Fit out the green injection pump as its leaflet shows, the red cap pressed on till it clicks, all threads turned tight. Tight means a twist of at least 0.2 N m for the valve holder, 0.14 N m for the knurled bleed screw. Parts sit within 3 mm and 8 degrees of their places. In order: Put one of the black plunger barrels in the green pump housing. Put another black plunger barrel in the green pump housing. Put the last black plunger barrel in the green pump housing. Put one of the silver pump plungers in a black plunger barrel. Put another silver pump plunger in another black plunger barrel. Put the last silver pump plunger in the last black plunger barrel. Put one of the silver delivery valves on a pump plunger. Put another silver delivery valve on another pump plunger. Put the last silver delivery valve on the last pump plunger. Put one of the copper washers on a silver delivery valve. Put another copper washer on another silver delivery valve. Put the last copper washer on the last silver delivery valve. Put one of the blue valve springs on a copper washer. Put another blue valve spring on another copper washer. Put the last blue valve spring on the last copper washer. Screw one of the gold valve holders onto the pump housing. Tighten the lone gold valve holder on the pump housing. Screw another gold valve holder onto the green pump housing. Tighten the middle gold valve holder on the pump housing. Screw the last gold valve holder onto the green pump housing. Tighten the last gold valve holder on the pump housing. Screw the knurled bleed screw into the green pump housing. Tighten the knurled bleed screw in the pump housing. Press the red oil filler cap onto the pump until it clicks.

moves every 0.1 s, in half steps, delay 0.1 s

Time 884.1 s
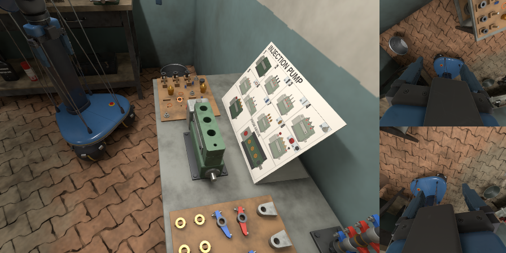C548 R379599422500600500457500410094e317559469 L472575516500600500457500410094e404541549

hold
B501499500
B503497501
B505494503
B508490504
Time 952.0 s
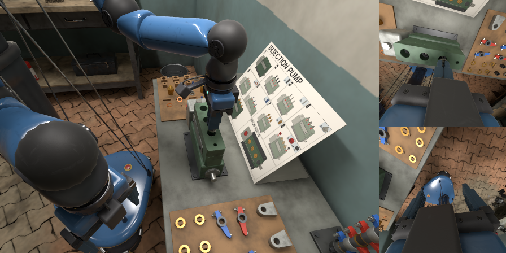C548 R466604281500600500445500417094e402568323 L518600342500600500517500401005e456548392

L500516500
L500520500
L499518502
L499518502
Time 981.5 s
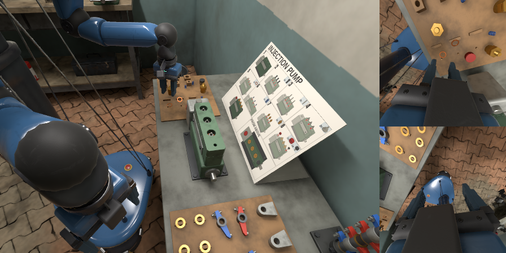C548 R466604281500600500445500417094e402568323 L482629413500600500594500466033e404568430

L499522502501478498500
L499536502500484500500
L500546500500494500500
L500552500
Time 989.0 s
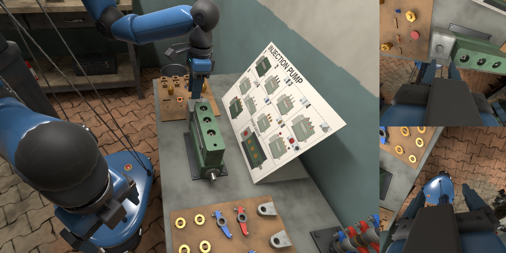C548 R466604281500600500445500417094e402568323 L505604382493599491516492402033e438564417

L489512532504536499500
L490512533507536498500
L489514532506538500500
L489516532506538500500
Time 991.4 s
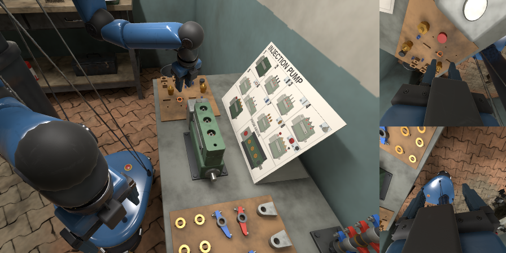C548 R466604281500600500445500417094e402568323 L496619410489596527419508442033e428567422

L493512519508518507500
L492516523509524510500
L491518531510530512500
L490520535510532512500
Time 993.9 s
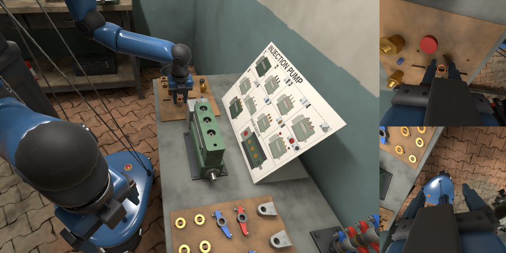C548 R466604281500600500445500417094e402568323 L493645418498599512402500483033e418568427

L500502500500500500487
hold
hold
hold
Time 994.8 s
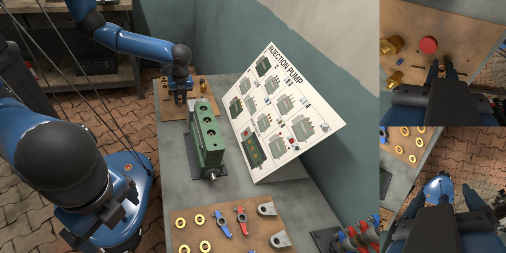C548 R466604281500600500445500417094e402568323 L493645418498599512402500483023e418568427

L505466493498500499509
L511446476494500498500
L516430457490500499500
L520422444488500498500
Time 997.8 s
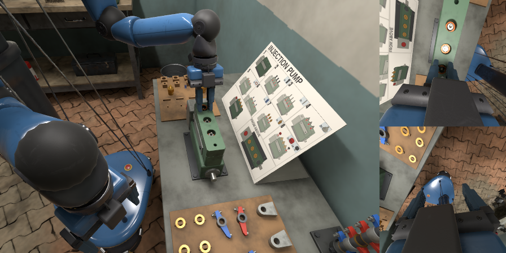C548 R466604281500600500445500417094e402568323 L514606365506596473402500480023e440563415

hold
hold
hold
hold
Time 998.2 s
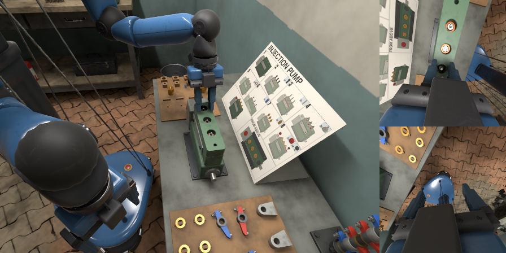C548 R466604281500600500445500417094e402568323 L514606365506596473402500480030e440563415

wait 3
L501486509502494501500
L501474520504484501489
L503482533504474501500
L503496544506468502500
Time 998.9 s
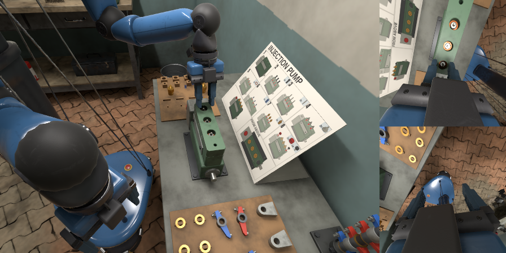C548 R466605281500600500445500417094e402568323 L515603369508597476405500469022e439563416

L504502548506464502500
L503506550506464502500
L504508548505464504500
L504510548507464505500
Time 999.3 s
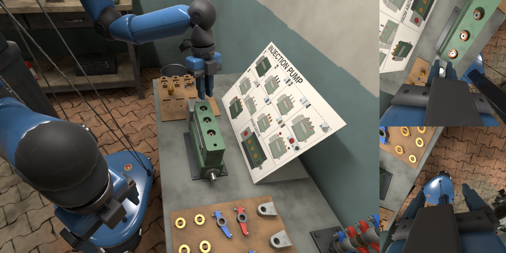C548 R466604281500600500445500417094e402568323 L516604381512598483419500442019e436564419

L504514548507464505500
L504518548505464504500
L503518550505464504500
L501520549505464504500
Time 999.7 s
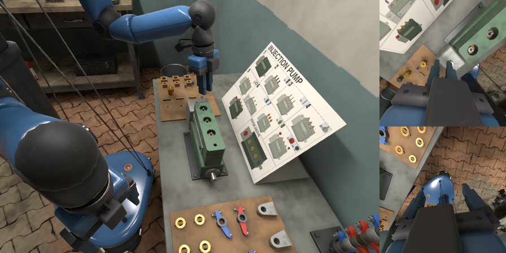C548 R466604281500600500445500417094e402568323 L516607390512599489435500424019e435565421

L502522547504464506500
L502522547504464506500
L502522547504464506500
L502524547502464505500
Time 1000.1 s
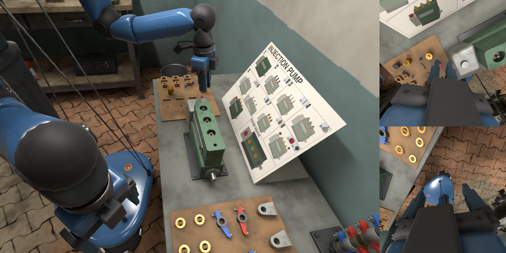C548 R466604281500600500445500417094e402568323 L517613402509599496462500408019e434565423

L502528547502464505500
L501532549502464507500
L502534547502464507500
L503534546502464507500
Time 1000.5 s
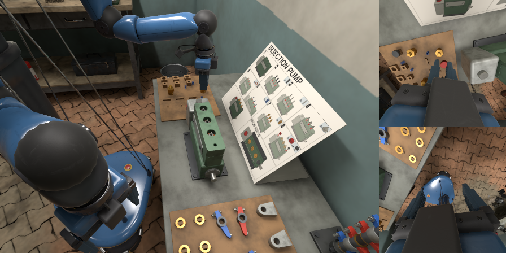C548 R466604281500600500445500417094e402568323 L517620413505600499489500401019e435565425

L500536547502464507500
L501534545501466504500
L501530539501470504500
L499522532501476504500
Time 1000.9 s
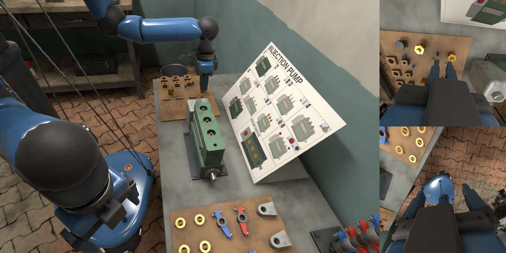C548 R466604281500600500445500417094e402568323 L517627421501600500511500401019e437565427

L500512517499486502500
hold
L500500500
hold
L500502500
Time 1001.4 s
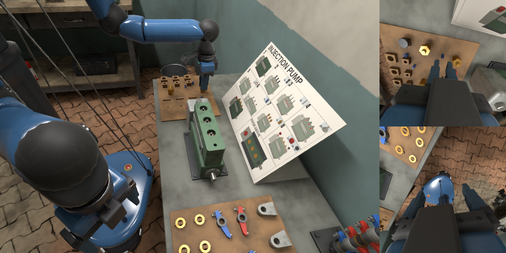C548 R466604281500600500445500417094e402568323 L517629423500600500517500402019e437565427

L500516500
L500532500
L500548500
L498554499
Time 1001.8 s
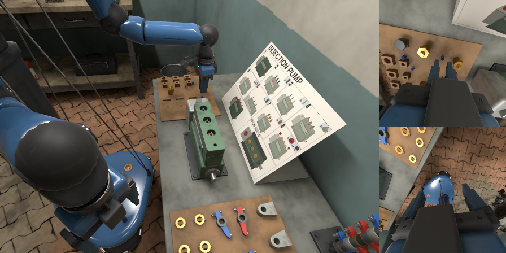C548 R466604281500600500445500417094e402568323 L517635423500600500517500401019e438564427

L498544499
L500526500
L500512500
hold
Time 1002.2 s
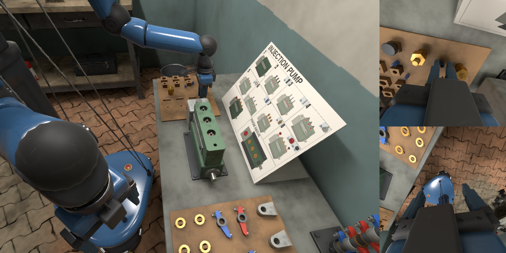C548 R466604281500600500445500417094e402568323 L517642423500600500517500401019e440564427

hold
L499498502502500501489
hold
L500500500500500500500
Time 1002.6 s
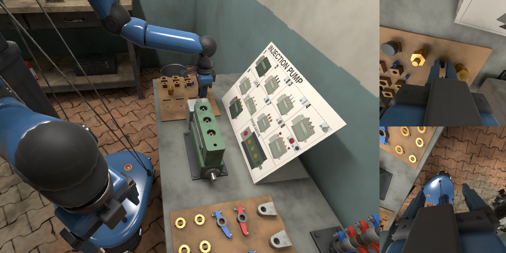C548 R466604281500600500445500417094e402568323 L517642424500600501517501401019e440564427

hold
L500500500
hold
L500500500500500500497
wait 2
L501482498
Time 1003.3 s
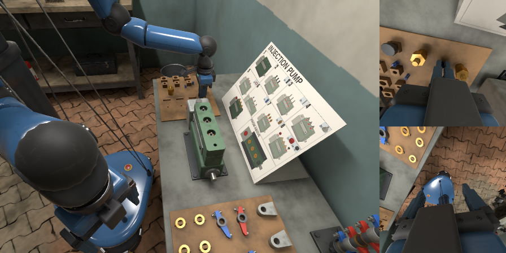C548 R466604281500600500445500417094e402568323 L517642423500600500517500401009e440564427

L500460494
L499440478
L499426461
L499422442
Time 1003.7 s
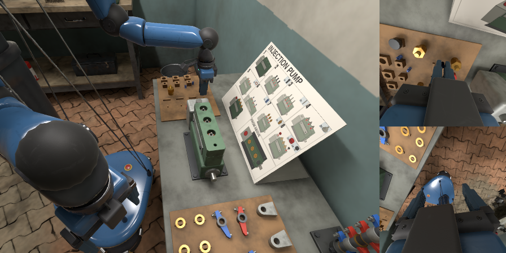C548 R466604281500600500445500417094e402568323 L517630419500600500517500401009e438564426

L500426428
L501428422
L499430419
L501438413
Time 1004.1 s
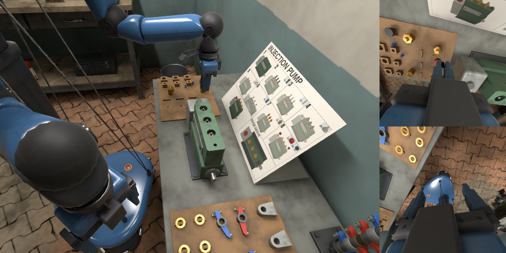C548 R466604281500600500445500417094e402568323 L517614402500600501517501401009e440564421

L501446409
L500450404
L498458404
L500472400
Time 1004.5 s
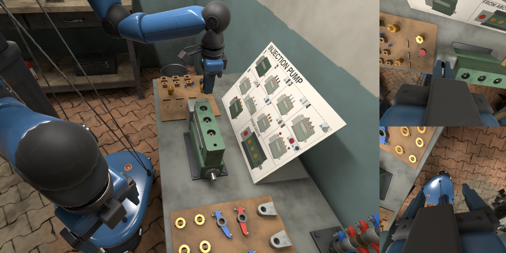C548 R466604281500600500445500417094e402568323 L518603382500600501517501402009e446560413

L501486396
L500494394
L499498396
L500498400
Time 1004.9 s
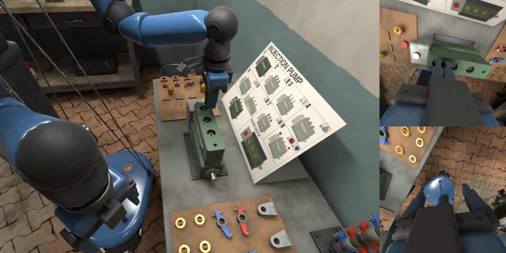C548 R466604281500600500445500417094e402568323 L518601356500600501517501402009e452554402

L501498409
L502498430
L499498455
L499500478
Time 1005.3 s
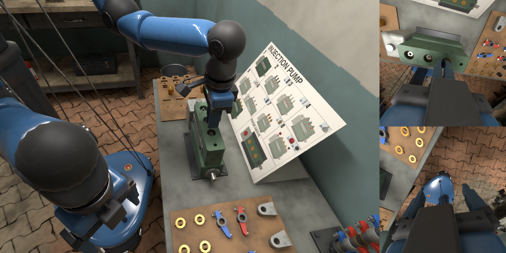C548 R466605280500600500445500417094e402568323 L518601343500600501517501402009e456548392

L499500496
hold
hold
L500506500
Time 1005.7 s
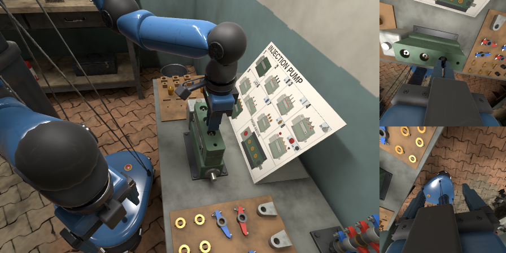C548 R466604281500600500445500417094e402568323 L518601342500600500517500402009e456548392

L502514501
L502516501
L500516500
L500516500
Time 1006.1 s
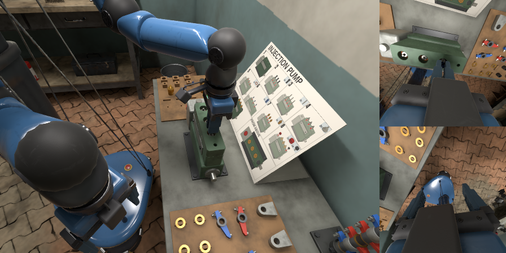C548 R466604281500600500445500417094e402568323 L518605342500600500517501401009e456548392

L500514500
hold
L498502499
hold
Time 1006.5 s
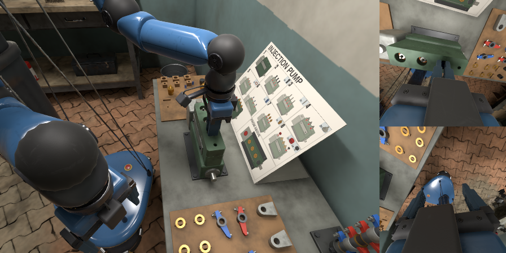C548 R466604281500600500445500417094e402568323 L518606342500600500517500401009e456548392

hold
L499498502500500500507
hold
L500500500
hold
